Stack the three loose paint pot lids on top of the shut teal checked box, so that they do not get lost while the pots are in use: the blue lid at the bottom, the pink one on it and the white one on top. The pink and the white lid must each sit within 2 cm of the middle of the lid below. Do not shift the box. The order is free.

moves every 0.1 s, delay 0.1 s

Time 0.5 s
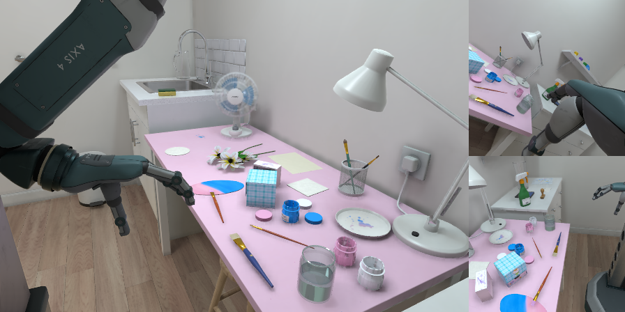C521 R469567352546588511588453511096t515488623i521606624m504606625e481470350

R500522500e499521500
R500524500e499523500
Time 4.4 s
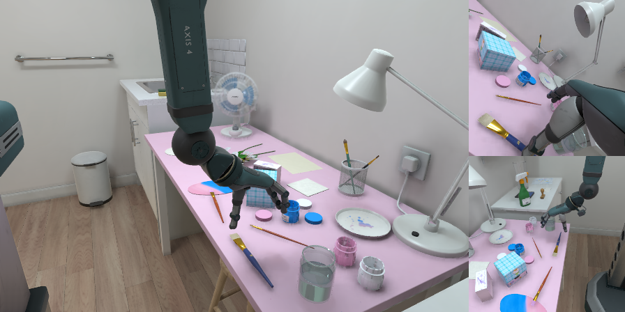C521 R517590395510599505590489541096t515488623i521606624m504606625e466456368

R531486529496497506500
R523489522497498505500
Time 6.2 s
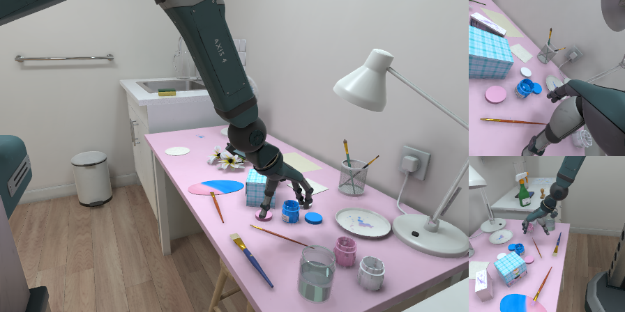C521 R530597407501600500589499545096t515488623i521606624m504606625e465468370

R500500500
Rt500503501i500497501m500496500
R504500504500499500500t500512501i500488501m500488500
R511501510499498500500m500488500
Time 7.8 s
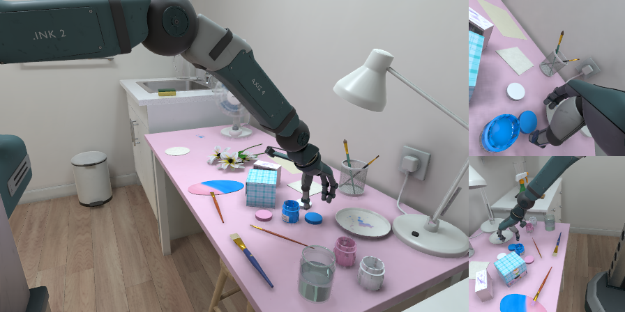C521 R556604429504600495582499557060t515510624i521585626m504584625e472497378

hold
R500504501
R501509501
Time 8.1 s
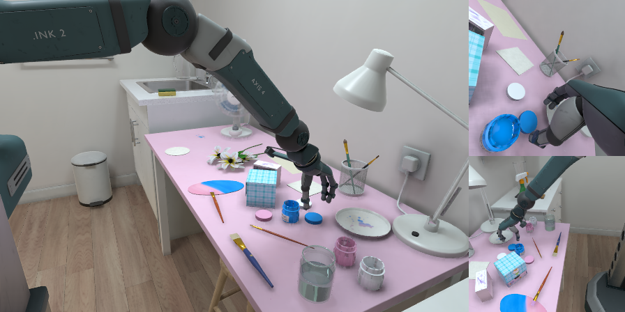C521 R556604429504600495582499557060t515510624i521585626m504584625e472497378

R500516501
R500521500
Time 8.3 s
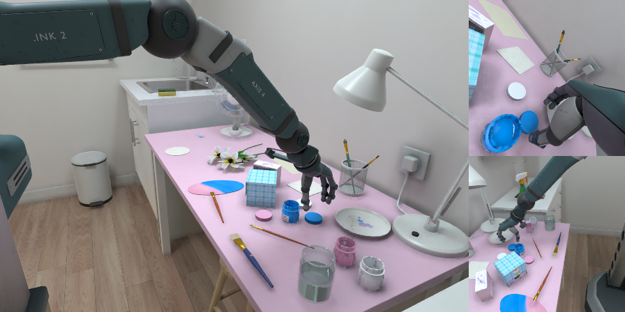C521 R556606430504600495582499557060t515510624i521585626m504584625e473498378

R500521500
R500518500
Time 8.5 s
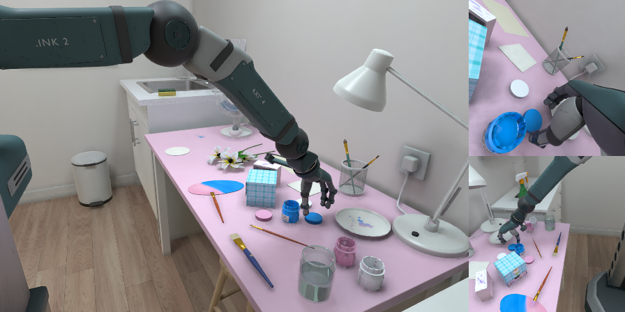C521 R556610430504600495582499557060t515510624i521585626m504584625e473502379

R500513500
R500509500
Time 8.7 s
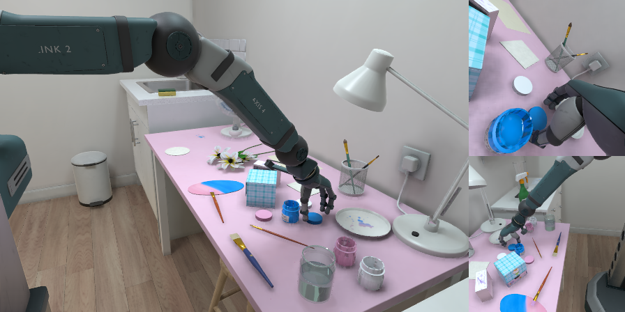C521 R556615430504600495582500557060t515510624i521585626m504584625e473507379

R500505500
hold
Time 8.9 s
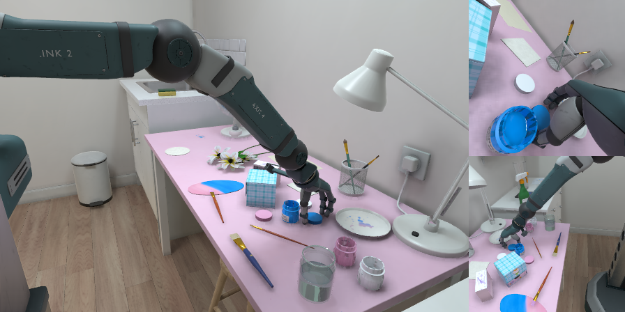C521 R556616430504600495582499557060t515509624i521584626m504584625e473508379

hold
R500501500t500505500i500496500m500495500
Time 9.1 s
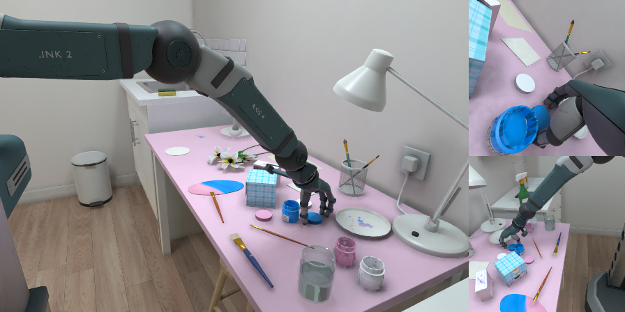C521 R556616430504600495582499557060t515509624i521584626m504584625e473508379

R499499500
Ri500496500m500495500
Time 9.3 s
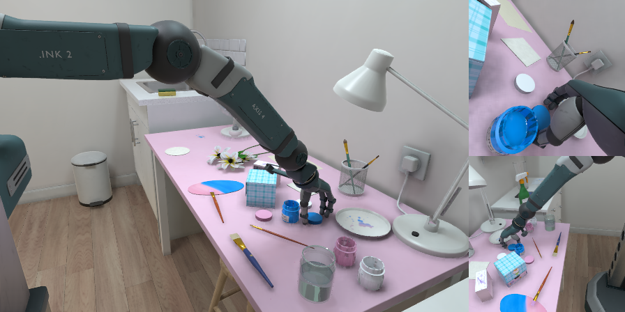C521 R556616430504600495582499557054t515512624i521582626m504581625e473508379

Rt500504500i500495500m500495500
Rt500504500i500495500m500495500
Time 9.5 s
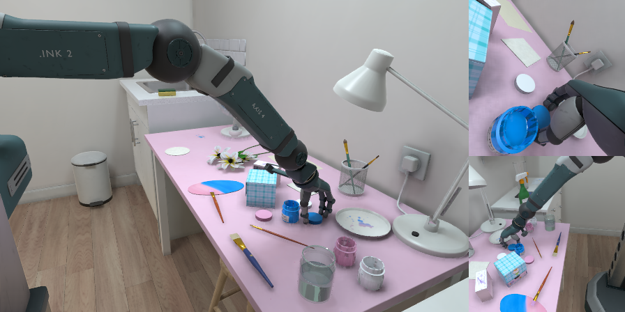C521 R556616430504600495582499557051t515514624i521580626m504579625e473507379

Rt500504500i500495500m500495500
Rt500504500i500494500m500495500
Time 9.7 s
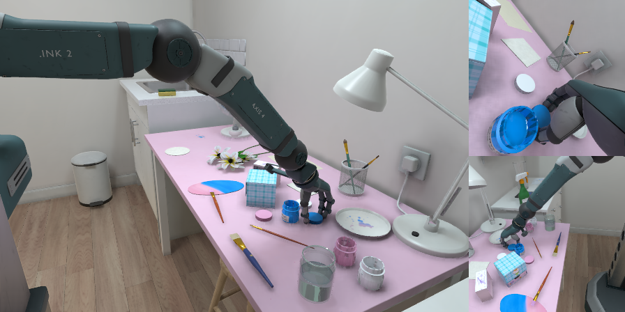C521 R556616430504600495582499557045t515516624i521577626m504576625e473507379

Rt500499500i500499500m500495500
Rt500501500i500498500m500500499
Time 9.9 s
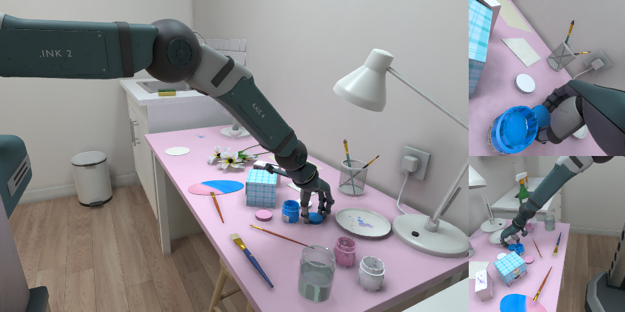C521 R556616430504600495582499557043t515516625i521575626m504573625e473507379

Rt500507499i500496499m500500499
R500499500t501513498i500493498m500499499
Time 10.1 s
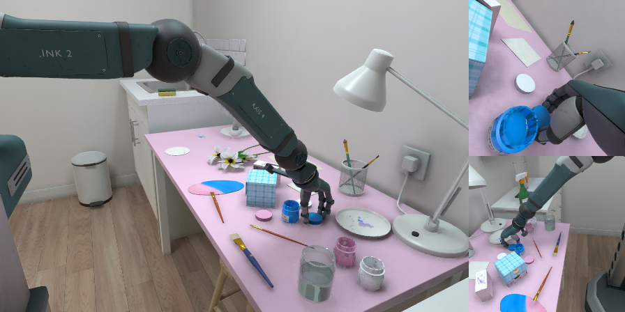C521 R556616430504600495582499557043t515516625i521575626m504573625e473507379

R500492500t501515497i500492498m500496499
R500481500t501513498
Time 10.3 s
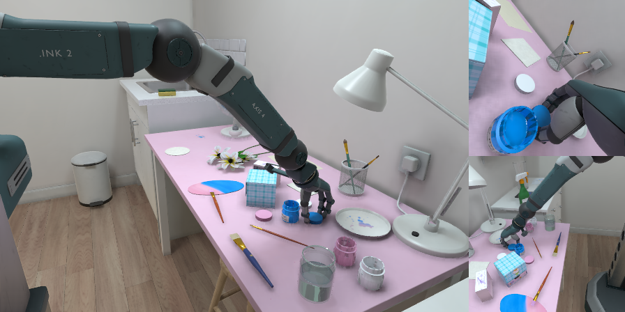C521 R556616430504600495582499557042t515517624i521575625m504573625e473507379

R497467503500499500500t501513498i499490498m500495499
R492458506500498500500
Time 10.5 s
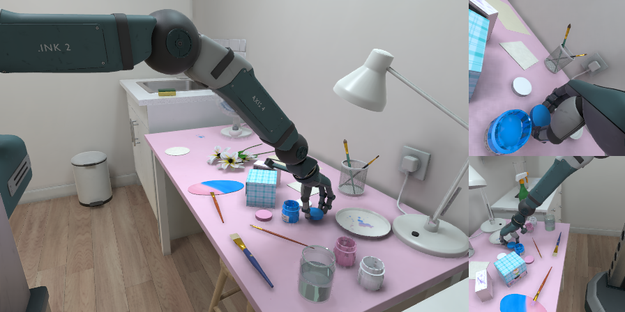C521 R556611430504600495582499557041t515518624i521575625m504573625e473504379

R483455513500497500500
R474459520500495500500
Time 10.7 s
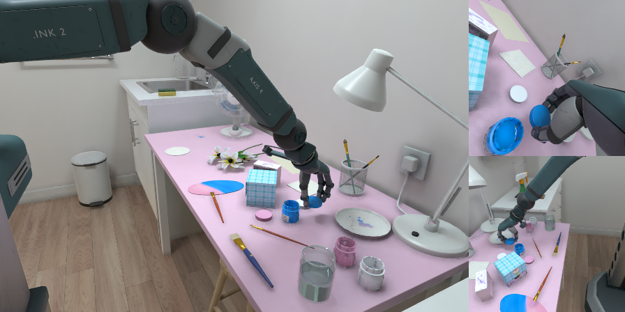C521 R553599433505600495581499559041t515518624i521575625m504573625e470491379

R467470528500493500500
R462480532500492501500
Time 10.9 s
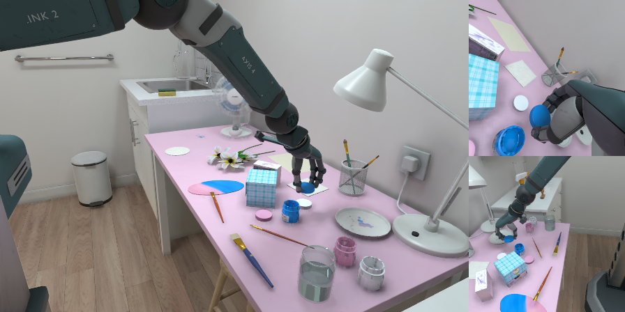C521 R546592438506600496578498563041t515518624i521575625m504573625e467484381

R458490535500492501500
R458496535500492501500
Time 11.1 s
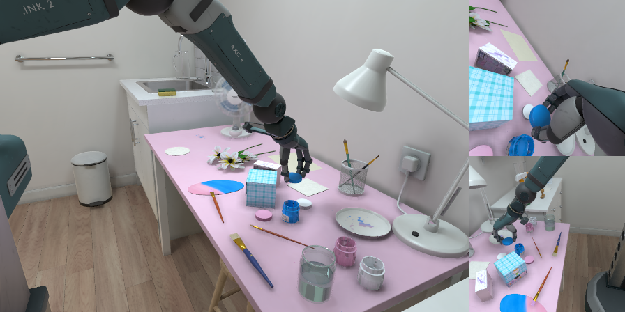C521 R537590445505600496574499567041t515518624i521575625m504573625e463480384

R461500532500492500500
R467501527500493500500
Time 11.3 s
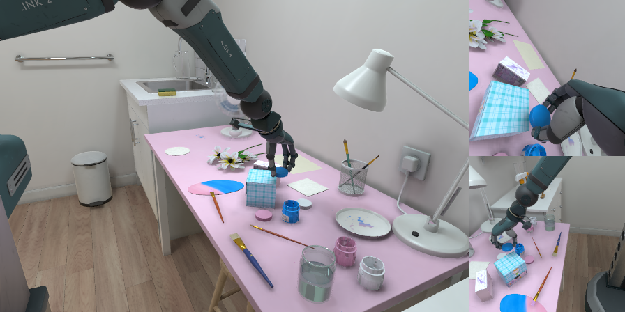C521 R529589452506600496570499572041t515518624i521575625m504573625e459478388

R476502519500495500500
R484502513500497501500
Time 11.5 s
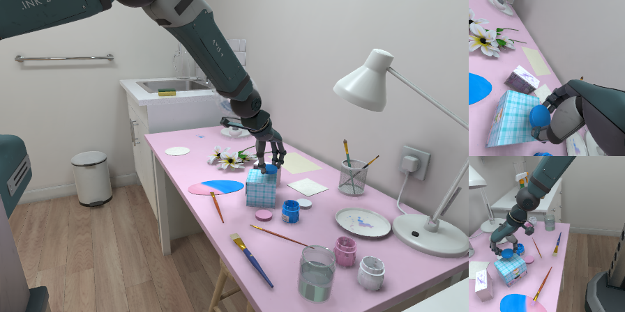C521 R524590456506600496567499574041t515518624i521575625m504573625e457478390

R492502507
hold
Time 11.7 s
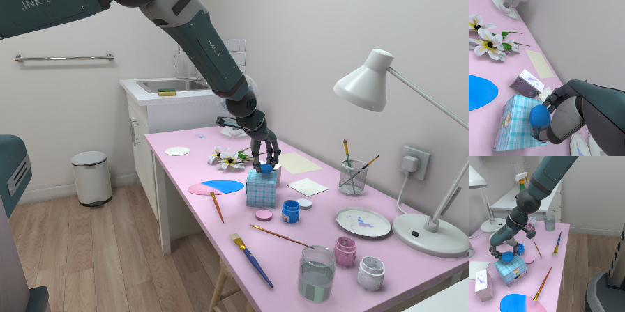C521 R522590458505600496566499575041t515518624i521575625m504573625e456478391

hold
hold
R499506500
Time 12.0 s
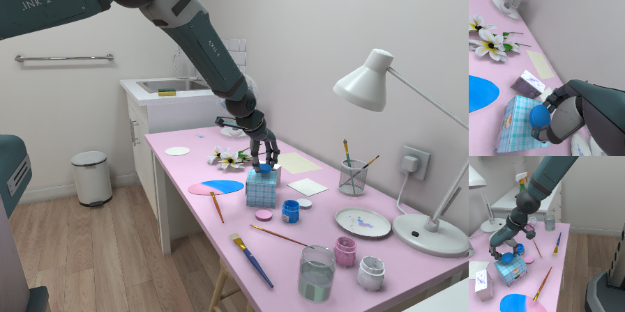C521 R522590458505600496566499575041t515518624i521575625m504573625e456478391

R498512500
R499514500
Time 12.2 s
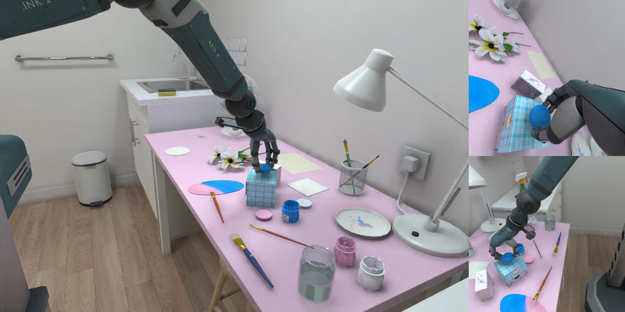C521 R522591458505600496566499575041t515518624i521575625m504573625e456479391

R499510500
R500505500
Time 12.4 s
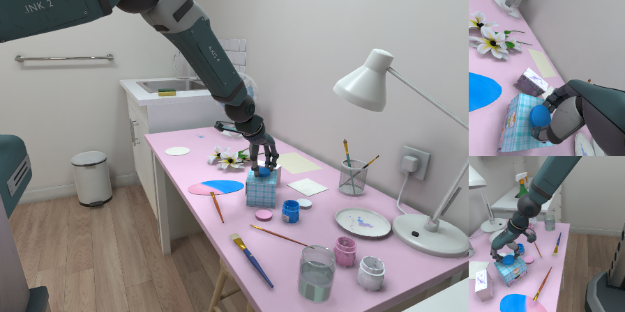C521 R522595458505600496566500575041t515518624i521575625m504573625e457481392

hold
hold
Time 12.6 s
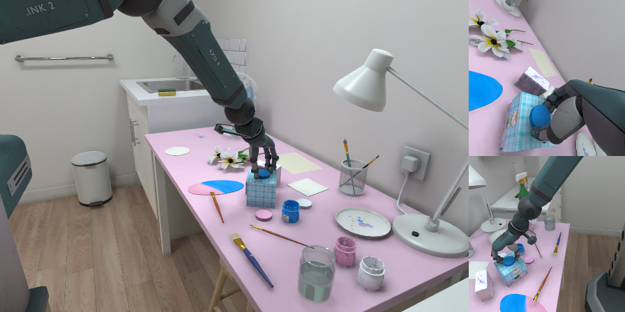C521 R522595458505600496566499575041t515518624i521575625m504573625e457482392

hold
Rt500507499i500495500m500498500
R500499500t499500500i500499500m500499500
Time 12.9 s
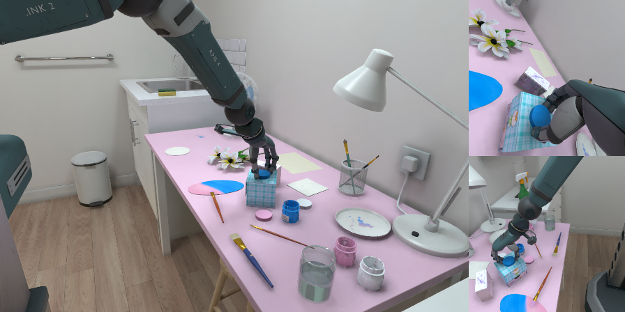C521 R522596458505600496566499575041t515518624i521575625m504573625e457482392

Rt500498500i500502500m500502500
R500498500t500496500i500504500m500504500
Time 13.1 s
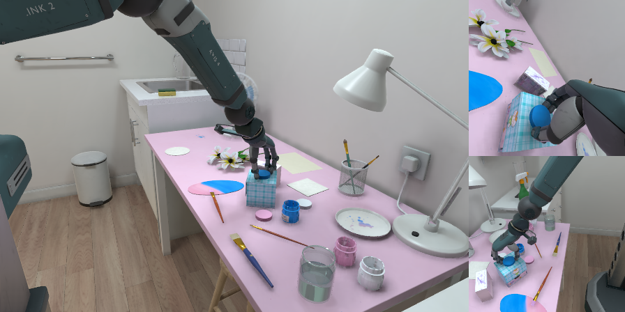C521 R522595458505600496566499575042t515517624i521575625m504573625e457482392

R500492500t500492500i500509500m500511500
R500485497500501500500t500493500
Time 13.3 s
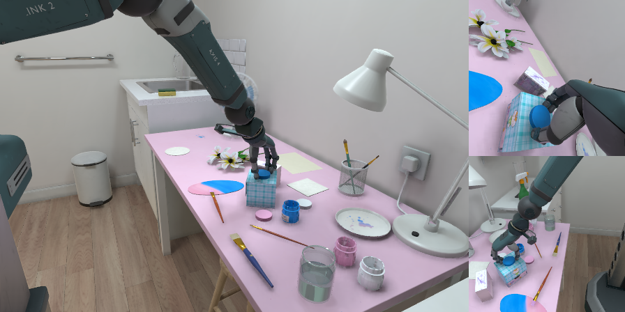C521 R522595458505600496566499575048t515514624i521578625m504576625e457481391

R499482483502505501500t500496500
R499484467504510503500i500501500
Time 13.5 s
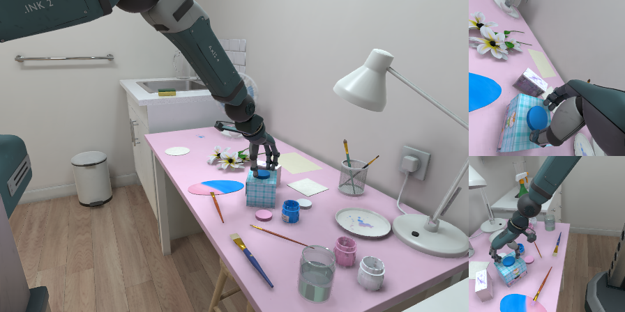C521 R522591457505600497567499574059t515509624i521584625m504583625e456476390

R500491455505514504500
R500502452505515505500
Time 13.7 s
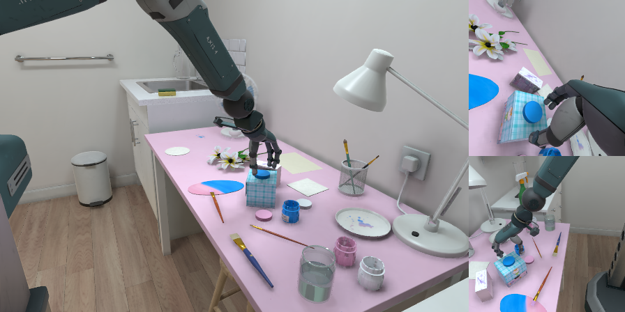C521 R521589451503600499571498570060t515509624i521584625m504584625e456473388

R500521461504513504500
R500536473503509503500
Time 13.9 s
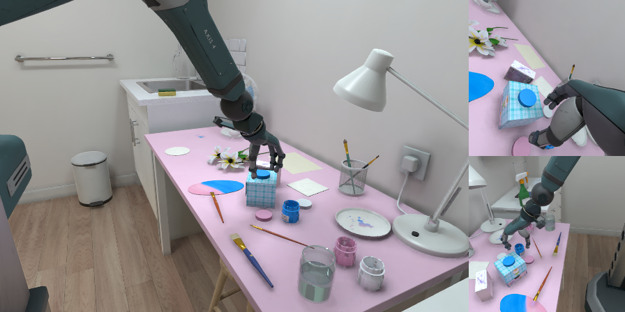C521 R521589441500600503579498561060t515509624i521584625m504584625e457469383

R500541485501505502500
R501536493
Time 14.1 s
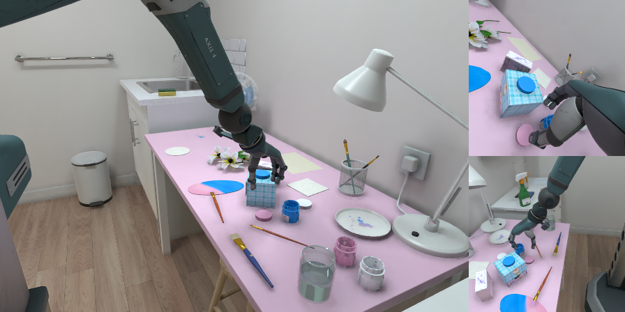C521 R521598435498600506584499555060t515509624i521584625m504584625e461475383

R501527498
R500518500
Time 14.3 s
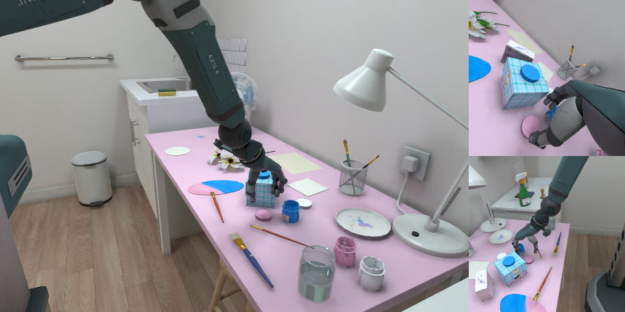C521 R521605434497600505584499554060t515509624i521584625m504584625e463480384

R500509500
R500502500
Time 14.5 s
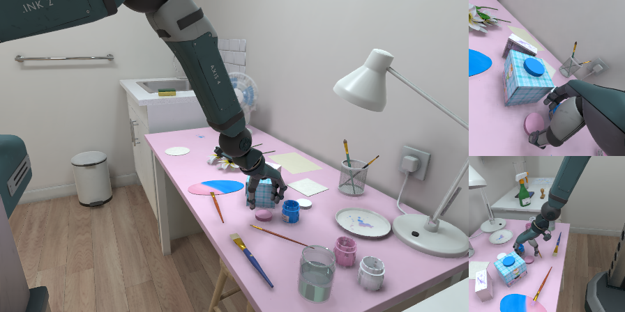C521 R521609434497600505584499554060t515509624i521584625m504584625e463481385

hold
hold
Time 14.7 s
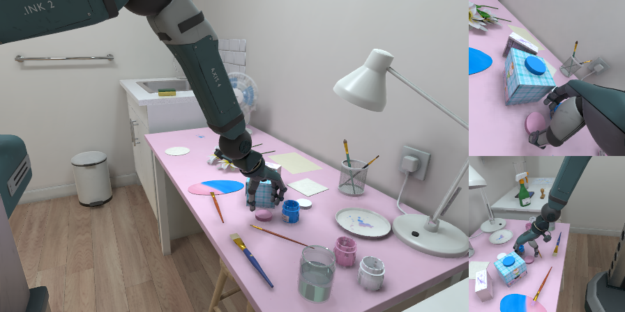C521 R521609434498600505584499554060t515509624i521584625m504584625e463481385

R500505500
R500510500
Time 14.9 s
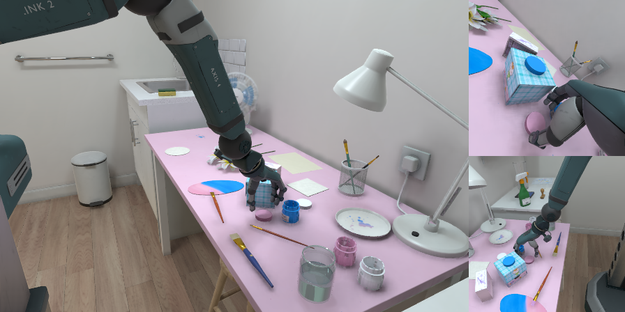C521 R521609434498600505584499554060t515509624i521584625m504584625e463481385

R500514500
R500514500
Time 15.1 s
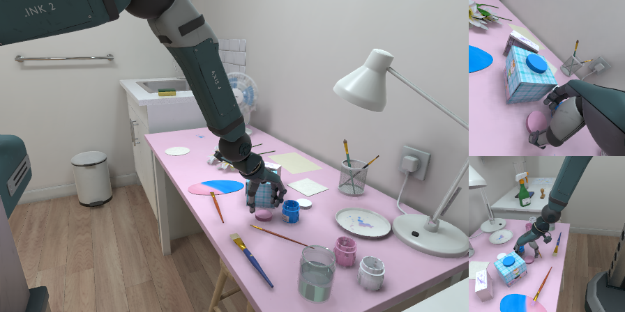C521 R521611434498600505584499554060t515509624i521584625m504584625e464483385

R500512500
R500508500
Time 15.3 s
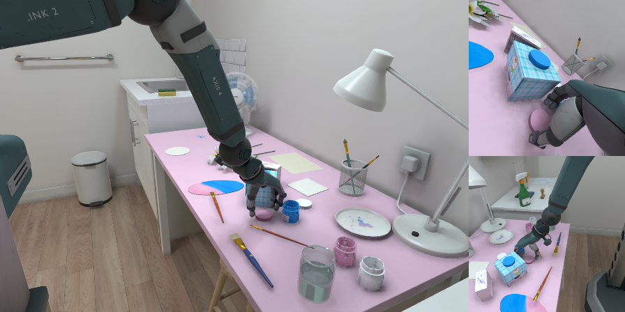C521 R521614434497600505584499554060t515509624i521584625m504584625e465487386

hold
hold
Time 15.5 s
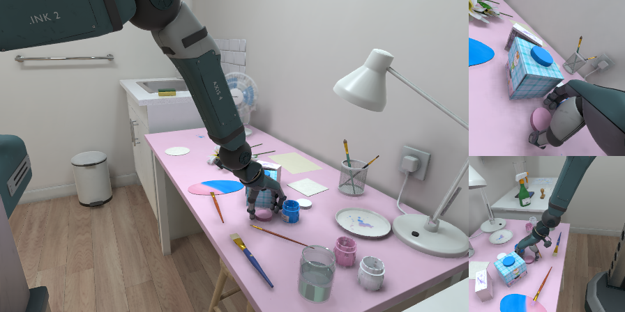C521 R521616434497600505584499554060t515509624i521584625m504584625e465487386

hold
R500500500t500506500i500495500m500495500
hold
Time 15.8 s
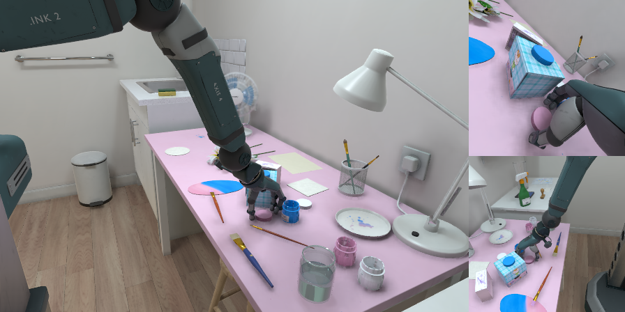C521 R521616434498600505584499554060t515509624i521584625m504584625e465488386

Ri500495500m500495500
Rt500504500i500495500m500495500
